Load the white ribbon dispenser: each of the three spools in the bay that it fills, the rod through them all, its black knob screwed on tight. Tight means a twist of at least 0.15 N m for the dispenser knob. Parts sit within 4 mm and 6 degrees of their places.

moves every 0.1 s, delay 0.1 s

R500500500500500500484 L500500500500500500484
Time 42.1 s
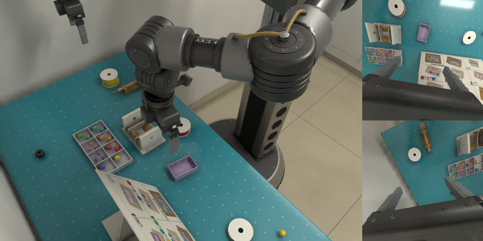C551 R415658475500600500551500414110e435568529 L489666373500600500551500414110e542585349

R503502499500495500500 L504503498501503498500
R508506498501487499500 L511509496502509496500e500496499
R514511496503478499500 L519516492503515493500e499489499
R518515494504469499500 L525521488504521490500e497486501
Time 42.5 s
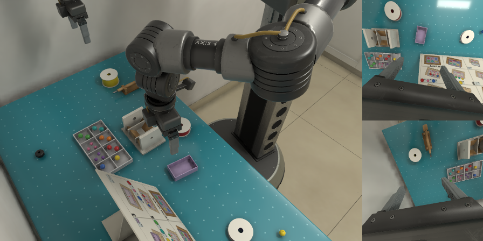C551 R418660475501600501561501421094e435568528 L492669372504600502543500410094e542584348

R522517493504462499500 L531525484505526487500e489488505
R524519493504458499500 L534528481504529485500e481489511
R525520492505456499500 L535529480501530484500e477497516
R525521492505456500500 L535528480499530484500e480508517
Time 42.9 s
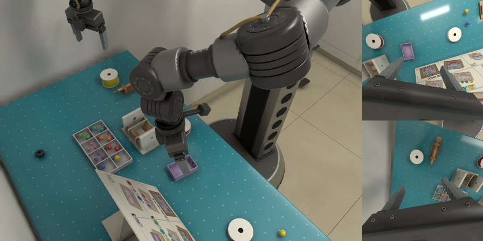C551 R427668471499600508594503467094e436570520 L505680364525597502505500400094e538579351

R525521491505456502500 L535528479498530484500e481518517
R525520490505456503500 L534528478496530484500
R526520489504456503500 L534529478494530485500
R525519490504457503500 L532527478492529486500
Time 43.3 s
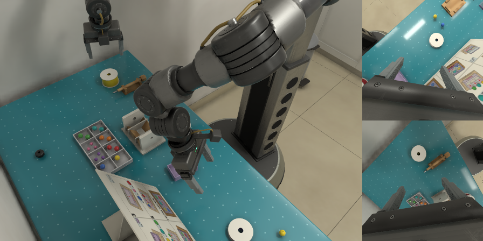C551 R437677467490599512595506532094e439572509 L520692355544588482462500408094e530585358

R526519489503457504500 L531526479491529487500
R526519488503457505500e509517480 L529526479490528488500e498534513
R527520488503457506500e509522483 L526524480490526490500e503535510
R527520487502459506500e510524484 L521520484491522493500
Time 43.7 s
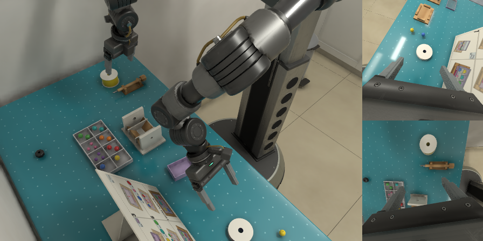C551 R448685462477597507557508582094e442577500 L533703346546575453428501431094e527597364

R528520486501459507500e510527487 L516515488493517495500
R529520486501459507500e509530491 L511510493495512497500
R530519485500459508500e509530493 L505505496496507498500
R530519485498460509500e508531498
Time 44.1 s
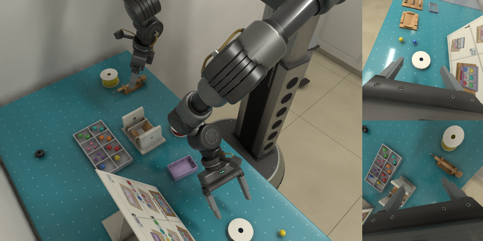C551 R460694456468594492498508600094e446588494 L539709341538568437414501449094e528606368

R533518485497461509500e507535505
R535518484496462510500e506539512
R537516483494464511500e505536514
R538514483493468511500e505530512
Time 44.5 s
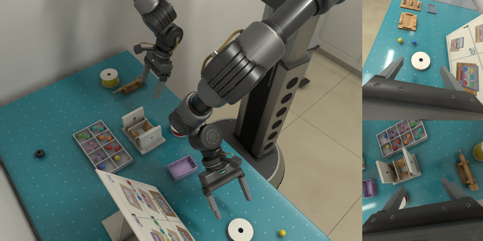C551 R475702449466589469444507582094e450603495 L539709341538567436414500449094e528608369

R535512485492472509500e505518507
R527508488493480507500e504504495
R522505491493485506500e508494481
R521504491494486504500e510495479
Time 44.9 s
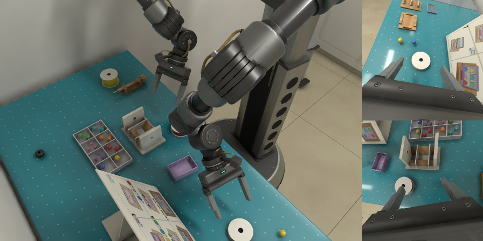C551 R489706443470579447416504554094e453611494 L539709341538566436414500449094e528608369

R521504491494486504500e506513501 L501501500
R521504491494487504500e504534524
R520504493493487505500e508542531
R519503492492488505500e512537523
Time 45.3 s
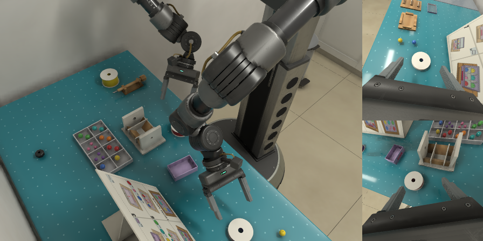C551 R497708440476574438408502539094e455617497 L539710340538567436414500449094e528608369

R516502492493490504500e513528514
R514502492494492503500e511520509
R508501495496495502500e507511505
hold
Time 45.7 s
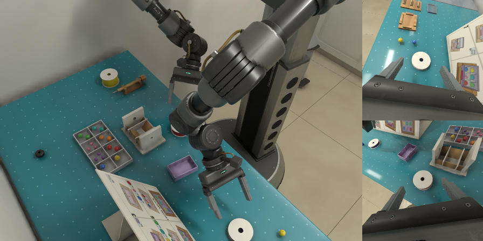C551 R504709437481568429403500526094e460630505 L539709341538567436414500449094e528608369

hold
hold
hold
hold
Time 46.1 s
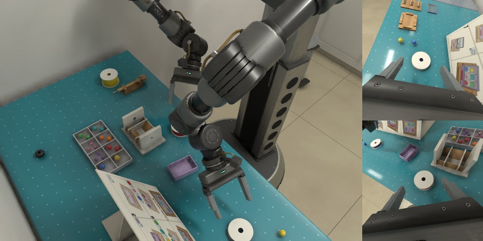C551 R504709437481567428403500525094e461631505 L539709341538567436414500449094e528608369

hold
hold
hold
R498509495e502507507
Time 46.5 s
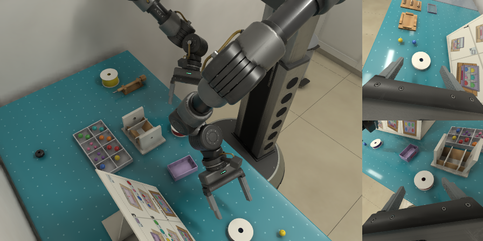C551 R504709437481567428403500525094e461631505 L539709341538567436414500449094e528608369

R497518489e507515513
R496525484e513522516
R496528482e517525515
R496526485e517523512
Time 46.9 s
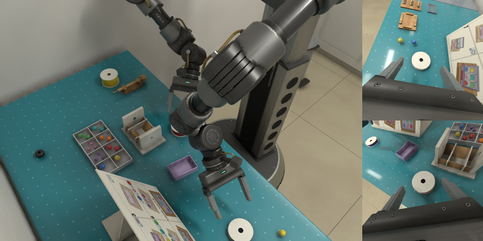C551 R502717432481567428403500525094e464636509 L539709341538567436414500449094e528608369

R497521488e516518509
R498515491e512513506
R499511493e510509504
R499506496
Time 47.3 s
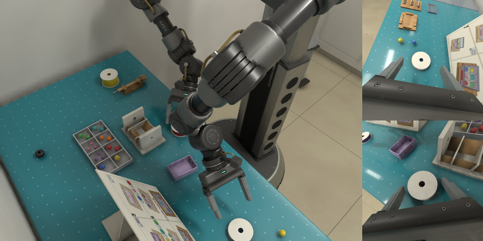C551 R501726427481567428403500525094e470644513 L539710341538567436414500449094e528608369

hold
hold
R501499501500500499460
R500500501500500499460
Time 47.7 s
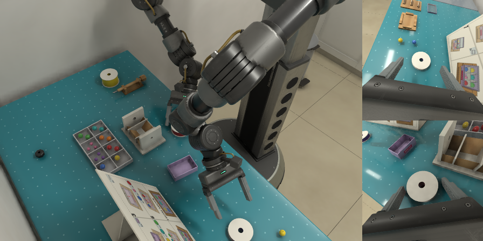C551 R501727426481567428403500525092e472645513 L539709341538567436414500449094e528608369

R500500500500500500460
R500500500500500500460
R501500500500500500490
R500500500499500500490
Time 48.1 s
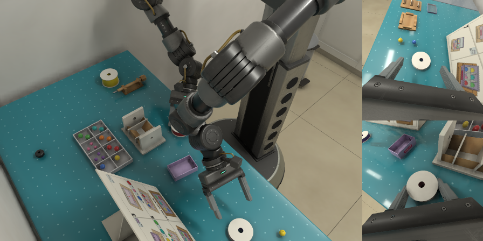C551 R501727426482567428403501525071e472645513 L539709341538567436414500449094e528608369

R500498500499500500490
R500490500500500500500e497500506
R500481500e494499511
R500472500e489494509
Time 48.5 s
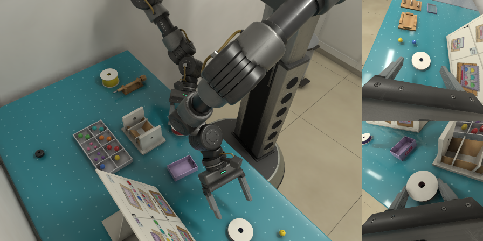C551 R501724426482567428403501525071e471645515 L539710341538567436414500449094e528608369

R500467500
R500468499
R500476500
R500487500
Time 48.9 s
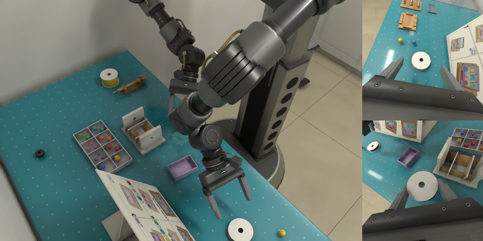C551 R501711426482567428403501525071e466642517 L539709341538567436414500449094e528608369

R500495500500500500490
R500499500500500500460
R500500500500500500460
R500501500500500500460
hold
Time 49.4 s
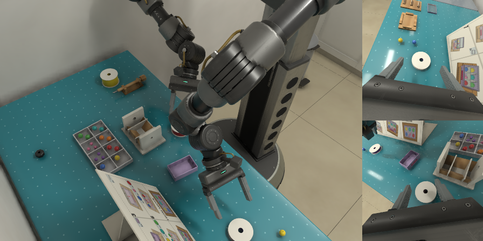C551 R501709426482567428403500525061e465641518 L539709341538567436414500449094e528608369

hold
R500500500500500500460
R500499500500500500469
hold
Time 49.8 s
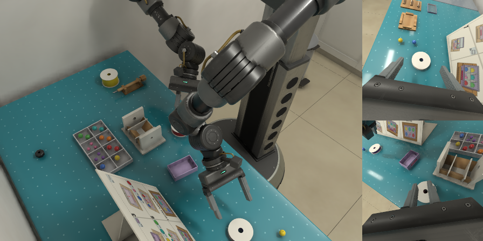C551 R501709426482567428403501525012e465641517 L539709341538567436414500449094e528608369

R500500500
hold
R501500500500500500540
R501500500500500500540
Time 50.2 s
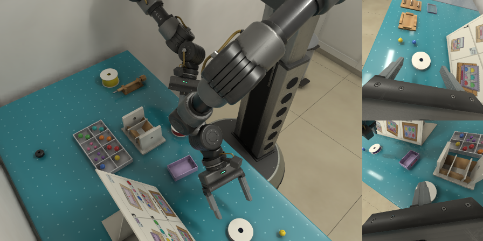C551 R501709426482567428403500525000e465641517 L539709341538567436414500449094e528608369

R500500500500500500540
R500500500500500500540
R500500500500500500540
R500500501500500500540
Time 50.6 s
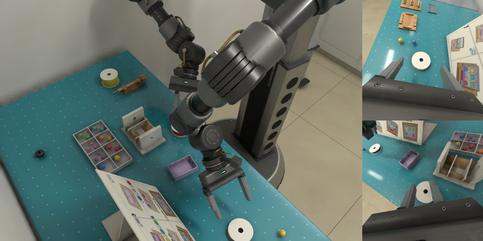C551 R501709426482567428403501525049e465641517 L539709341538567436414500449094e528608369

R500500501500500500540
R500500500500500500530
hold
hold
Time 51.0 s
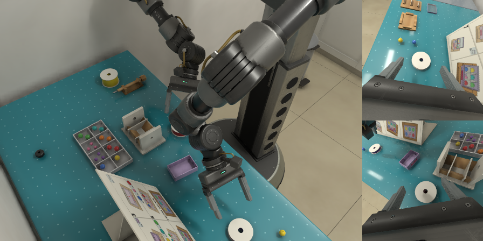C551 R501709426482567428403501525093e465641518 L539709341538567436414500449094e528608369

R500504500
R500512500
R500521500
R501528500
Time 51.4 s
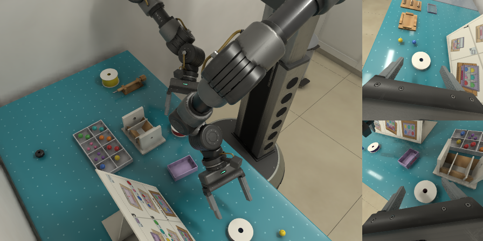C551 R501713426482567428403501525093e466641517 L539709341538567436414500449094e528608369

R500528500
R500524501
R500518501
R501513500
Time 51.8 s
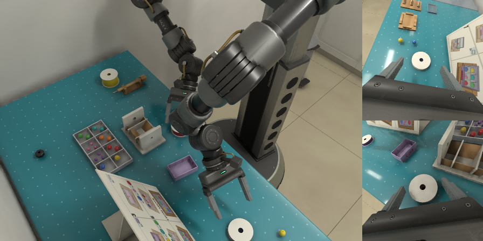C551 R501724426482567428403501525093e471646517 L539709341538567436414500449094e528608369

R500508500
hold
hold
R500500500500500500460
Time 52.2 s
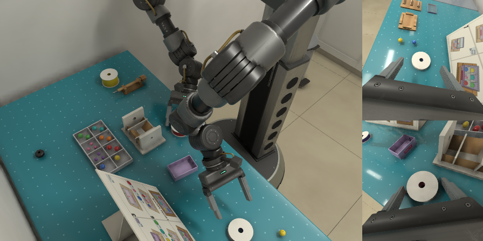C551 R501727426482567428403501525093e473648516 L539709341538567436414500449094e528608369

R499500500500500500460
R500500500500500500460
R500500500500500500460
R500500500500500500490
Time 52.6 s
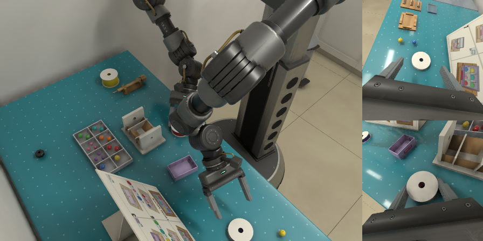C551 R501727426482567428403501525071e473648516 L539709341538567436414500449094e528608369

R500500501500500500490
R500500501500500500490
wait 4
R500490500
R500480500
R500471499
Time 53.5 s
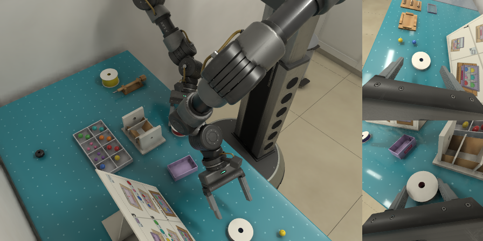C551 R501725426482567428403501525071e472647517 L539709341538567436414500449094e528608369

R500467499
R500469500
R499475500
R500486500
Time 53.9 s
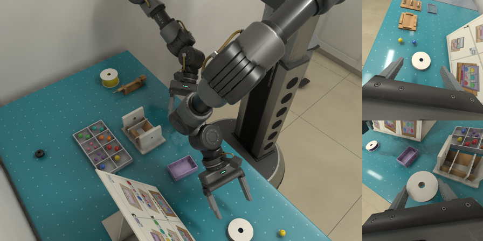C551 R501713426482567428403501525071e466642518 L539709341538567436414500449094e528608369

hold
hold
hold
R499496499503501496500
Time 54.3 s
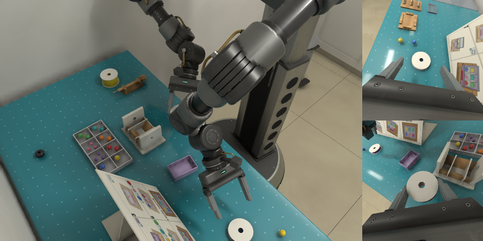C551 R501709426482567428403501525071e465641518 L539709341538567436414500449094e528608369

R496492498507503492500
R493489497510505489500
R492488498512507487500e495495499
R491486499513508485500e494490487
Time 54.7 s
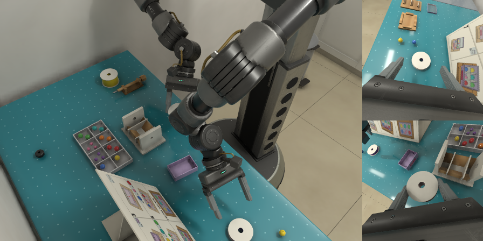C551 R499706425487576436405509531071e463639519 L539709341538567436414500449094e528608369

R489485499514510483500e492482476
R488485498515512481500e493480471
R487486499516516478500
R486488500517520476500e495481475
